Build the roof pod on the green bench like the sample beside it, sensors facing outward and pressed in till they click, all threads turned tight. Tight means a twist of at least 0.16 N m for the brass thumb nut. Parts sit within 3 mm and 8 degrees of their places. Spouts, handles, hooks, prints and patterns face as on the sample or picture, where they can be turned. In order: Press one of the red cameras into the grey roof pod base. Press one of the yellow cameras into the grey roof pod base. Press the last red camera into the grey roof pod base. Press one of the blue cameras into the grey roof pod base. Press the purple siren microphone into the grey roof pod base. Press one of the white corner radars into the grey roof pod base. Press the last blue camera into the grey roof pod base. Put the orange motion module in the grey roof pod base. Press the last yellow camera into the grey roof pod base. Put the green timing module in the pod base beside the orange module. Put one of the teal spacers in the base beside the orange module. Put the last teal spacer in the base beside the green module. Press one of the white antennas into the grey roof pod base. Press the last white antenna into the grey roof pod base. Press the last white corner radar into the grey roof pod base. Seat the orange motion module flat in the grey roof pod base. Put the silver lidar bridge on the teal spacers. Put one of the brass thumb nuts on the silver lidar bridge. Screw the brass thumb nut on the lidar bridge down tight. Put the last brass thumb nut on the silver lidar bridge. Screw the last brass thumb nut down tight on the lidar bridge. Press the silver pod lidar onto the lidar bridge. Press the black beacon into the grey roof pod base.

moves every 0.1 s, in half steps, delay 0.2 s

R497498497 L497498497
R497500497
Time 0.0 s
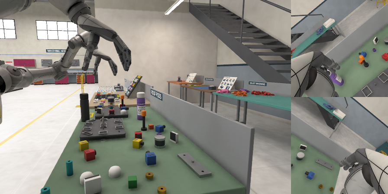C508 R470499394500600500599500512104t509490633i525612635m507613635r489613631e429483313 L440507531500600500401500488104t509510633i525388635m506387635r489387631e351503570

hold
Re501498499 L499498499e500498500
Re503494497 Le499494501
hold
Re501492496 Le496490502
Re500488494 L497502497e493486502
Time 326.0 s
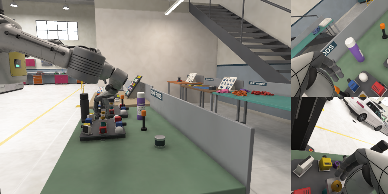C508 R442563495500600500412500547034t515526634i526576635m507576635r489544571e452498401 L434524598500600500400500505045t514480634i526419636m507418636r489457571e324455619

R499500499t500503500i500498500m500497500
R499502499t501506500i500494500m500493500
R499502499t501509500i500491500m500491500
R499500499i500492500
Rt501509497i499498499m500497498r500500499
Rt502524491i498493497m499491495r500500497
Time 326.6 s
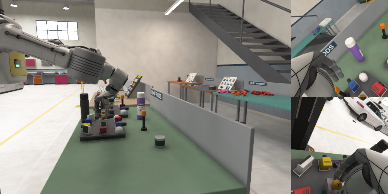C508 R442563495500600500412500547021t515531635i526568635m507568635r489544571e452498401 L434524598500600500400500505045t514480634i526419636m507418636r489457571e324455619

Rt505538482i497485494m499484492
R496498499500508500500t504538481i498484493m499484492r500500497
R496498499500544500500t504539481i498482493m499482492r500500497e495500466
R497498500500582500500t504538482r500500497
R497498500501600499500t504538482r500501497
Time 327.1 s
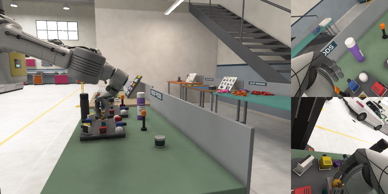C508 R443563495500600500413500549016t516535633i525566634m506567634r489544568e452498401 L434524598500600500400499505045t514480634i526419636m507418636r489457571e324455619

R497498500501604499500t504538481r500501497e464548433
R496498502503604500500t504538481r500501497
R497498503503604500500t504538481r500501497
R497498503501606499500t504538481e429616496
R497498503503606497500t504538481r500501499
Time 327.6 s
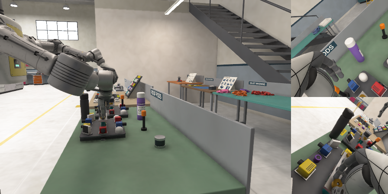C508 R442563495500600498490502600014t516535633i526566634m506566634r489545562e441512383 L434524598500600500400500505045t514480634i526419636m507418636r489457571e324456619

R500498503503606497500t504538481r500501499
R500496503501600499500t504539481
R500496503501564499500t504539481
R501496501500524497500t504539481
Rt504539481
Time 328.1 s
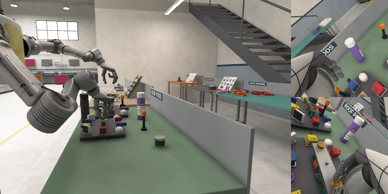C508 R442563495499600500569501572014t516535633i527565634m506566634r489547560e426535391 L434524598500600500400500505045t514480634i526419636m507418636r489457571e324456619

Rt503539481
R501496501500508500500t503539481
R501496501500540500500t503539481
R501496501501568499500t503539481e467540570
R501496501500554497500t503539481
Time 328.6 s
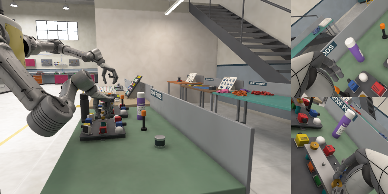C508 R442563495499600499577501564015t516535634i527565634m506566634r489547560e424537394 L434524598500600500400500505045t514480634i526419636m507418636r489457571e324456619

R501496501500524497500t503539481
Rt503539481
Rt503539481
R503496500500510500500t503539481
R503498500500542500500t503539481
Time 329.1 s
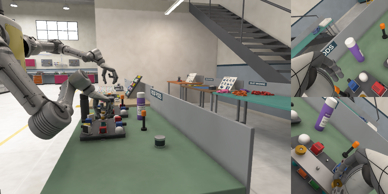C508 R442563495500600500593500536015t516535634i527565634m506566634r489547560e419543403 L434524598500600500400500505045t514480634i526419636m507418636r489457571e324456619

R503498500500570500500t503539481
R501496501499554499500t503539480m500484492e477516562
R501498501499524499500t503540480i495483493
Rt503539481m500484492
Rt503540480
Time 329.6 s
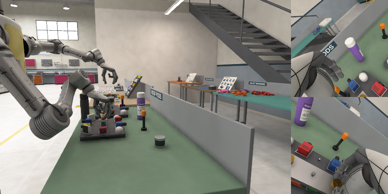C508 R442563495499600500600501504015t516534634i528566634m506566634r489547560e414547413 L434524598500600500400500505045t514480634i526419636m507418636r489457571e324456619

Rt503540481m499485493
Rt503540481e537474495
Rt503540481e571448486
Rt503540481e583432485
Rt503540481e580426491
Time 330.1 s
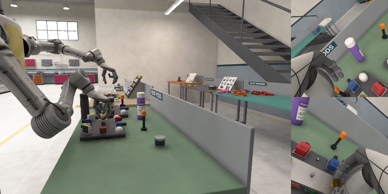C508 R442563495500600499600500502016t516534634i526566634m508566634r489547560e417545412 L434524598500600500400500505045t514480634i526419636m507418636r489457571e324456619

Rt503540481e578420497
R502496504t503539481i496483493m498486493e574414502
Rt503539481e570408509
Rt503540481m499485493e565404515
Rt503540480e559400521
